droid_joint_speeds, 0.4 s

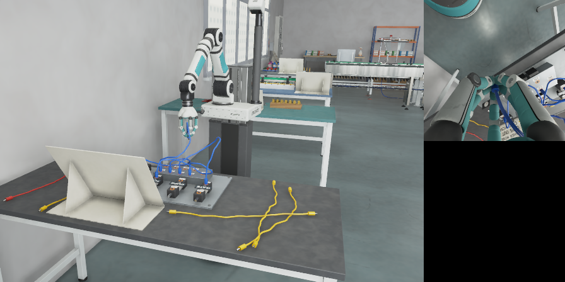R joints 0 21 113 8 39 -15, 572 21 984, 13 8 -99, 98 15 14, 9, tips 0 -12 145, 11 -4 147, 7 10 147, -8 10 146, -11 -4 146. Torso joints 704. Base. Camera 2193 907 1499, -87 -40 -29, -42 91 1

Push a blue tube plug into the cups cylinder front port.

[-0.03, -0.04, -0.24, -0.32, 0.33, 1.41, 0.87, -0.003, 0.001, 0.001, 0.001, 0.001, 0.000, -0.002, 0.000, -0.003, 0.000, 0.000, 0.000, 0.000, 0.000, 0.000, 0.000, 0.000, 0.000, 0.000]
